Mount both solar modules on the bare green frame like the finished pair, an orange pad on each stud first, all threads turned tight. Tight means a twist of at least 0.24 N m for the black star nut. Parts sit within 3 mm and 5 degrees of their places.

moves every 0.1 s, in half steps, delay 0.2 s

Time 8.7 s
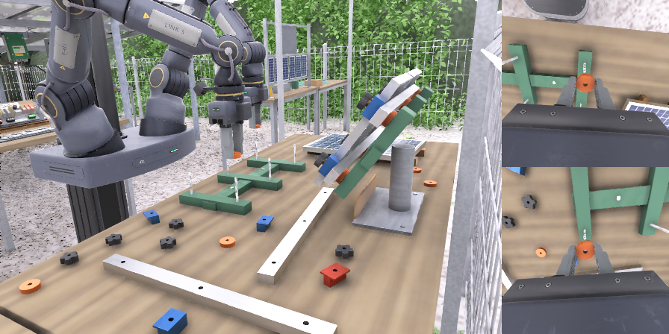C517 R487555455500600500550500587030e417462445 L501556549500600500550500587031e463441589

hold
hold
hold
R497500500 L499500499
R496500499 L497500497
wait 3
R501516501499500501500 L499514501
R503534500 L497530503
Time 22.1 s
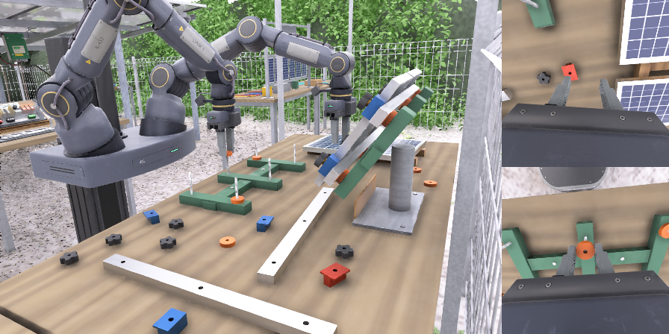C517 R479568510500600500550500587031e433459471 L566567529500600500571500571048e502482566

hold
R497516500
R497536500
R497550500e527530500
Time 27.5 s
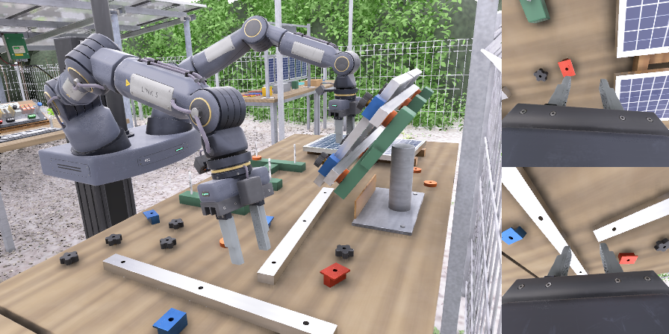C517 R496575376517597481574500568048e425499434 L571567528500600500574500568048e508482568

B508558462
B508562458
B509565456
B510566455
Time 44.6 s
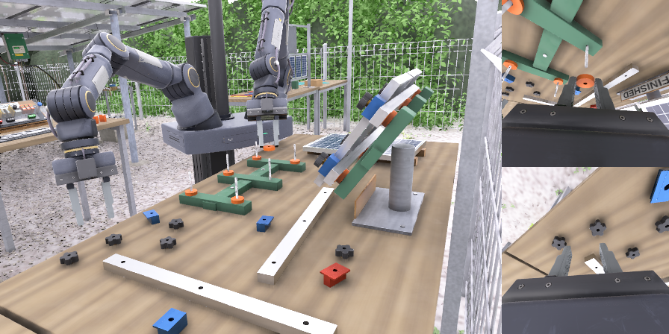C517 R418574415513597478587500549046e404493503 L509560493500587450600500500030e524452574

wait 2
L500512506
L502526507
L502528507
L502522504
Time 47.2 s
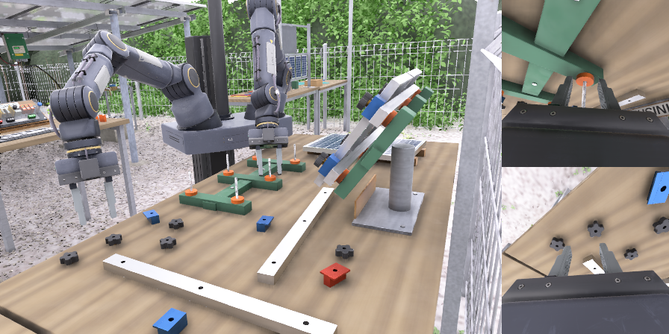C517 R420574416512597479587500549046e405492503 L510579494500587451600500500048e512463564

R568498547519500512500 L565460583524500500500
R557498544518502510500 L568462589527500500500e623468552
R544498535515500508500 L567462590527500500500
R532498524512500505500 L568462591527500500500
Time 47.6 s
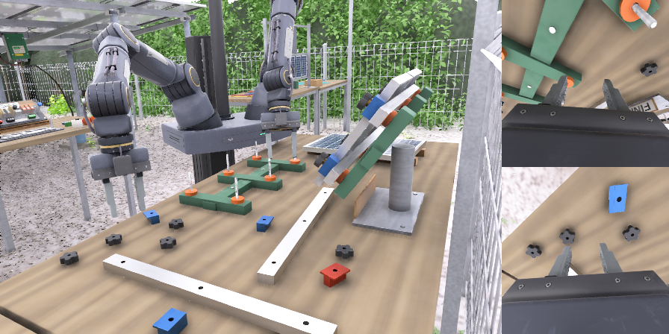C517 R433575425504600492587500549046e413488502 L521571509500593464600500500060e530453573

R516500515 L567462593527500500500
R509498508501500501500 L570460593527500500500
L564464585527500500500
L555470574524500500500
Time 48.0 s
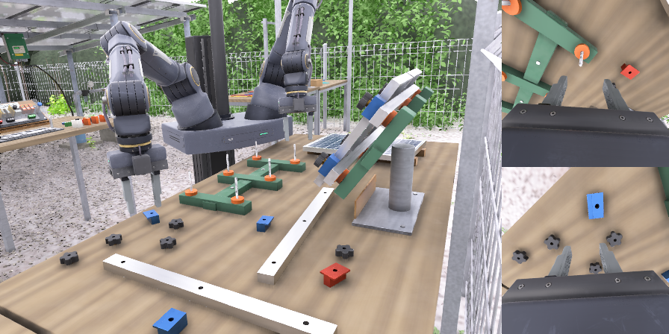C517 R439575430500600499587500549046e418487500 L536563528500599483600500501060e550448587

L540478555517500499500
L527484538511500499500
L515490522507500501500
L508494512
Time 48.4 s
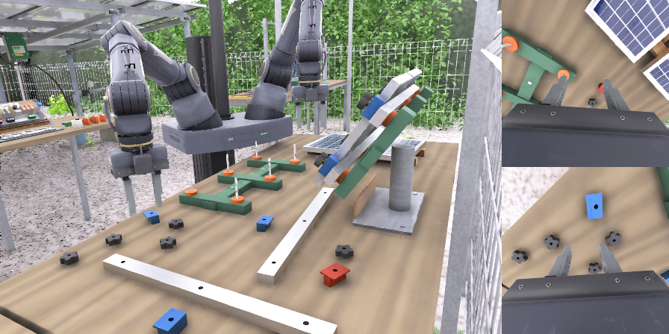C517 R439575430500600499587500549046e418487500 L546557542500600497600500500060e557445599

L505498507
hold
hold
hold
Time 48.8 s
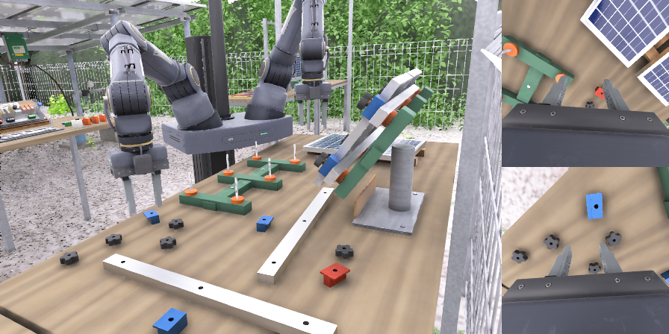C517 R439575430500600499587500549046e418487500 L547556544500600500600500500060e558444602

B500498502
L500498503 B500491507
B501480515
B502469524
B503460532
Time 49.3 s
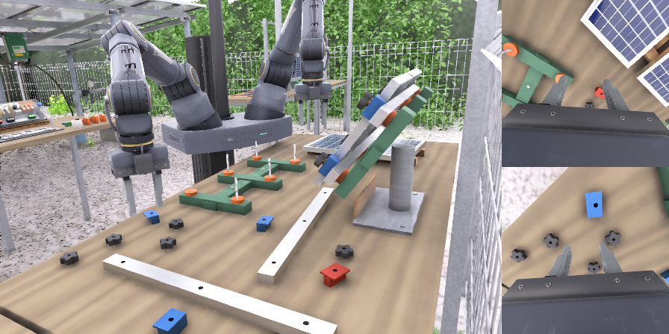C517 R440574429500600499587501550046e418487499 L547556544500600500600500501060e557444602

B504453538
B504446543
B505441547
B506437551
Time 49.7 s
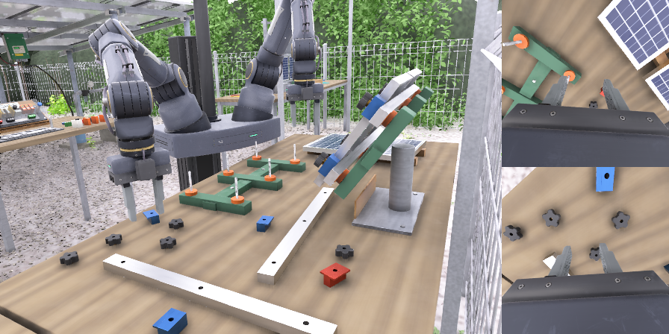C517 R443574417500600499582501557046e415487485 L540556542500600500599500511060e544444600

B506435552
B505434553
B505436552
B506438550
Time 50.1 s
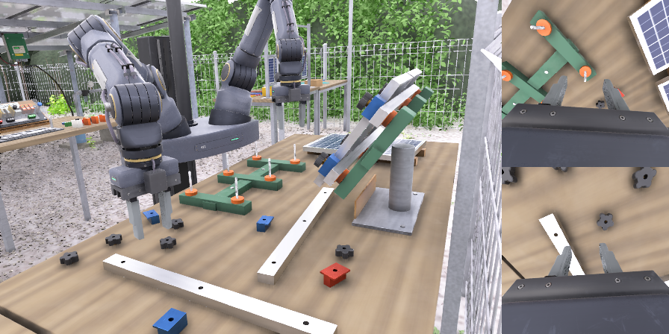C517 R452575398500600499572500569046e414487461 L528556536500600500597500526060e523444594

R502496504500500500500 B505440548
B504446543
B503455536
B503463530
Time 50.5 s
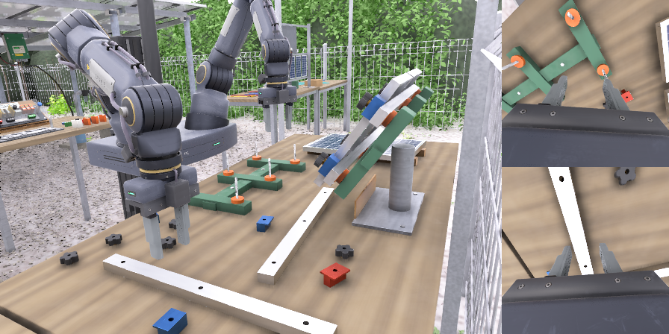C517 R464575380500600500560500580046e416487437 L517556529500600500591500540060e504444585

L502500504500500500500 B502471524
B501481516
B500491507
hold
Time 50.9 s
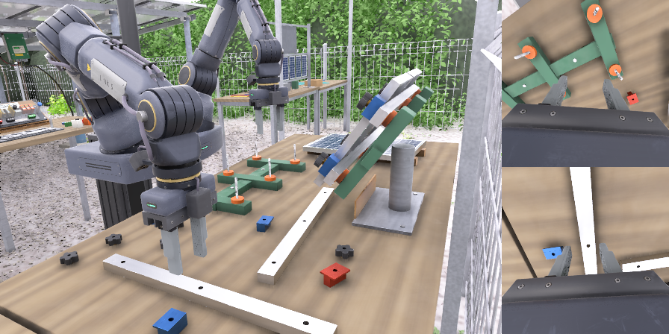C517 R472575371500600500553500585046e420487422 L512556523500600500587500549060e493444579

hold
hold
hold
hold
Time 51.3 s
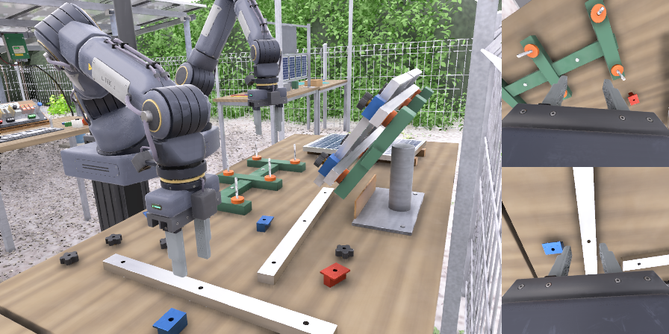C517 R473574370500600500552500586046e420487420 L511556523500600500587500550060e491444578

hold
hold
R503516506
R507534507
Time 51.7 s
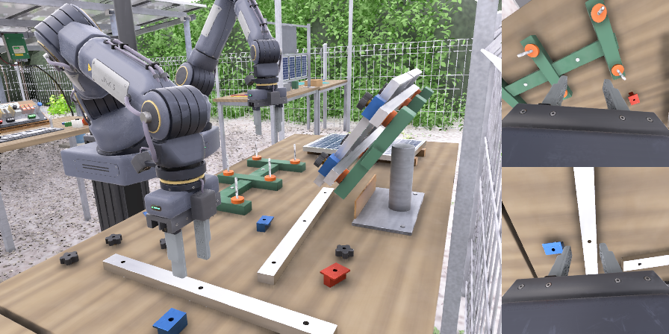C517 R473575369500600500552500586046e420487420 L511556522500600500587500550060e491444577

R509548508
R507550507500500500500
R503542506
R500528503500500500460
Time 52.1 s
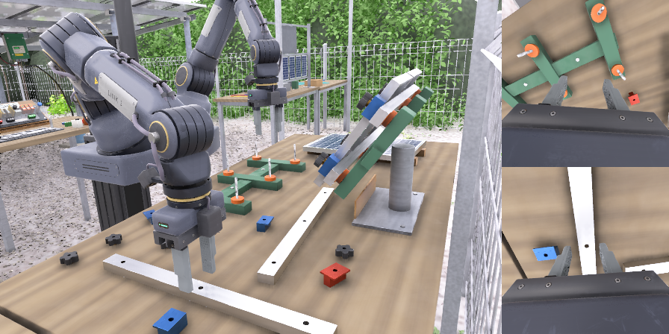C517 R475583370500600500552500586046e422491419 L511556522500600500587500550060e491444577

R499514504500500500460
R500502503500500500460
R499498501500498500460
hold
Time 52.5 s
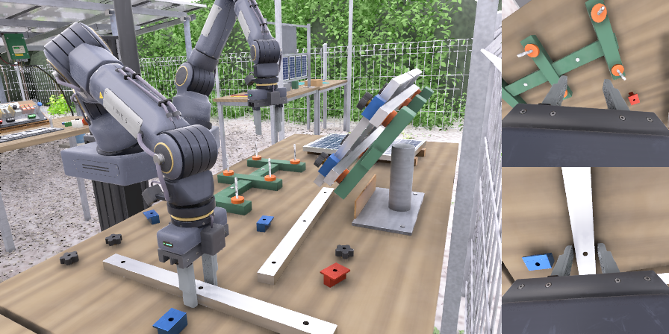C517 R475589371500600500552500586034e423495419 L511556522500600500587500550060e491444577

hold
R500494503 L499500504500500500520
R500478503 L500502521500504500500
R499454504 L502504545500506500500
R498422517500496500500 L504506576500510500500
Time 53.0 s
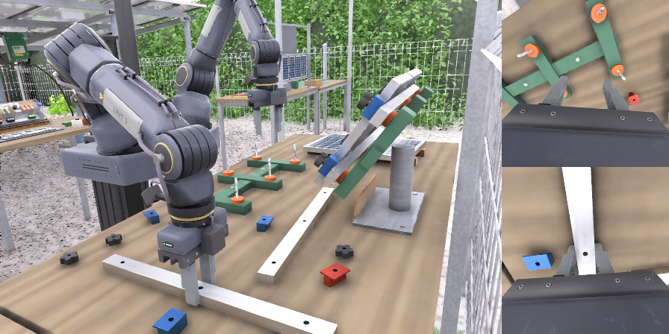C517 R475589371500600500551500586030e423495419 L511556523500600500587500550060e491444577

R496404537500490500500 L505508599500516500500
R494418573499480499500 L504512614500518500500
R490450604500470500500e461422532 L506514619500518500500
R489472620500464500500e463434532 L506512621500520500500
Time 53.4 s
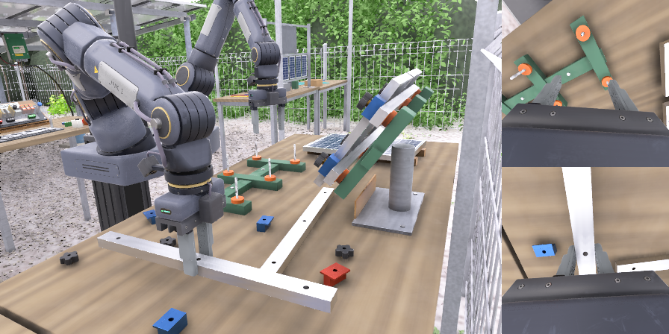C517 R475574374500600500548500588030e420484422 L511558537500600500590500543080e488442587

R489482625500464500500e471440533 L508512623500520500500
R490486628501464501500 L506512621501518499500
R488486627501462501500 L506514621501518499500
R489488622501464501500 L506512619500520500500
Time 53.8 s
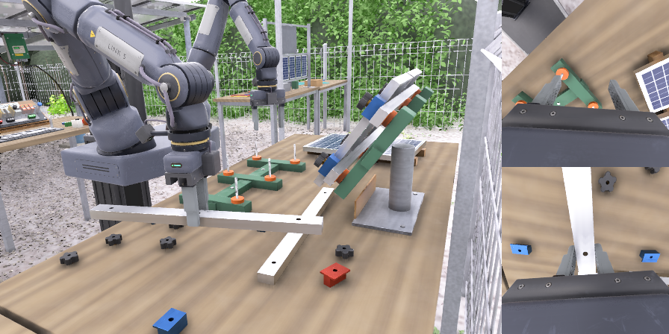C517 R473567398501600499525500597030e412468429 L513561563500600499596501529080e480441601

R489488625500464500500 L506512619500520500500
R491488624500464500500 L507512617501520499500
R495486622501462501500 L506512616503520500500
R502486623503460500500e509484519 L506512607503518500500
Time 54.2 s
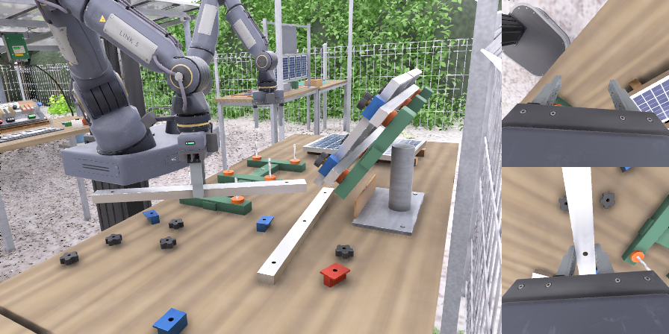C517 R470565426500600499496501600030e409458437 L514564589500600499599500516080e474440607

R511486623503460500500e519492515 L505510596501516499500
R520486618500460500500e536496514 L504506571501512499500
R529486617500458500500e550502513 L502504548500508500500
R533486619500456500500e559506513 L501502528
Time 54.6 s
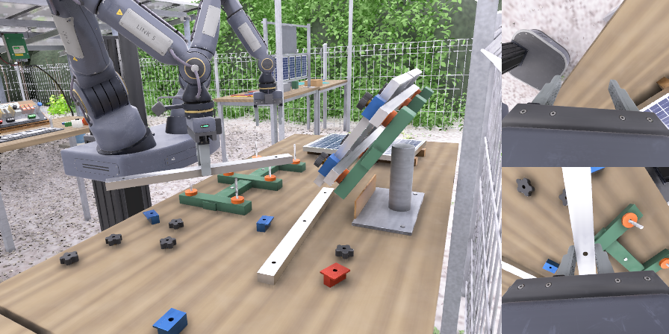C517 R470562450500600500470500595030e411453442 L515566611500600500600500504080e474441610

R533486619501456499500 L499500513501502499500
R533486619501456499500 L497498506
R530486616501458501500
R530486610501460501500
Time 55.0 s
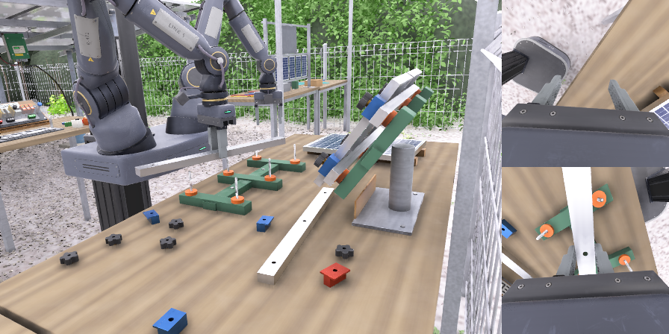C517 R477559479500600499438500578030e423454446 L516567620500600500600500499080e475442611

R526488596501466499500 L499500499
R518500570501476499500
R509512543501484499500
R504512517501492499500
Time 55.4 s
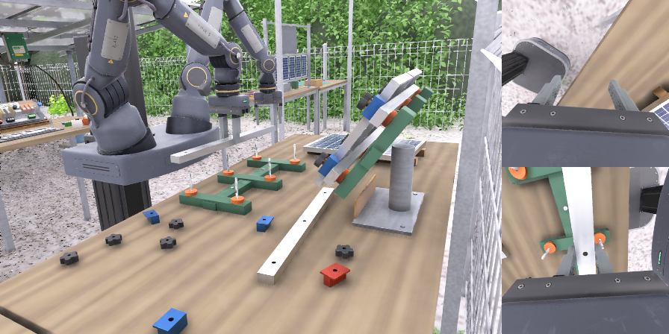C517 R484557503500600499417500556030e439457453 L516567620501600500600499499080e475442611

R500504503
hold
hold
hold
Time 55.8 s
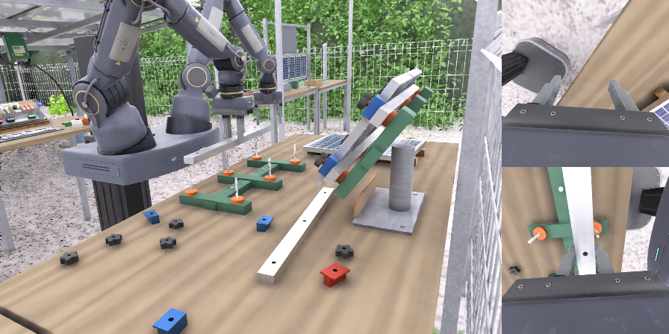C517 R485559509500600500413500550030e445459456 L516567620500600500600500499080e475442611

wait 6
R497498497 L497498497
R496498496 L496498496
hold
hold
hold
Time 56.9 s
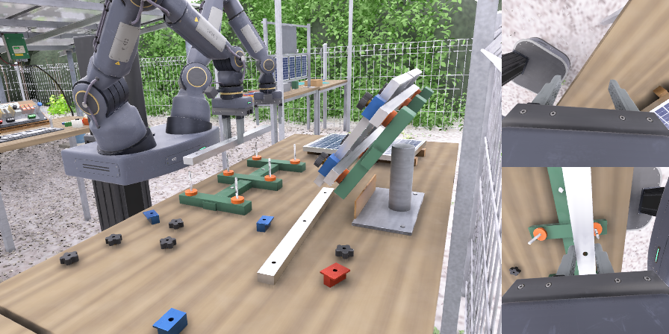C517 R485559508500600500413500550030e444459456 L515567620500600500600500499080e475442611

R486506504e506506497
R474514508e506504500
R468518509
R471516509 L497498500
R482514505
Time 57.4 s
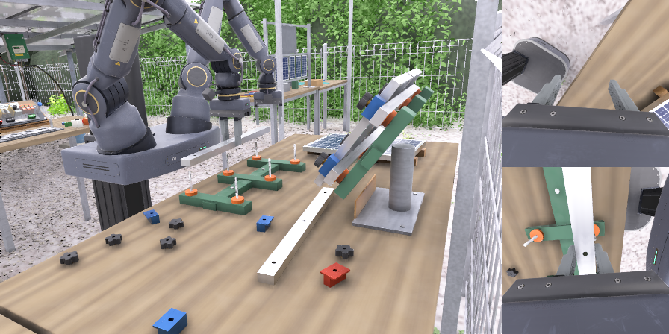C517 R483561509500600500413500550030e445459455 L515567620500600500600500499080e475441611

R490512502
R497508500
R499508499
R499512499
